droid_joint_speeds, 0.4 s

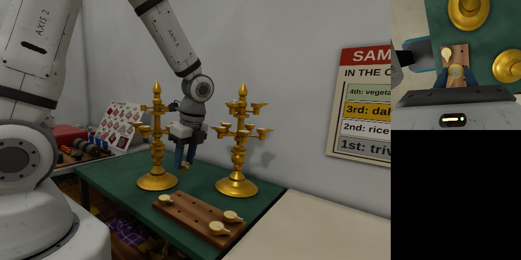R joints 16 12 131 17 41 -115, 423 -61 153, 1 20 -98, 100 -8 0, 38. Torso joints 449. Camera -26 -438 369, 78 59 -20, 61 -79 3

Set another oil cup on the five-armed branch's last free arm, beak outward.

[-0.20, -0.24, -0.26, -0.09, 0.20, 1.57, 0.76, 0.000]
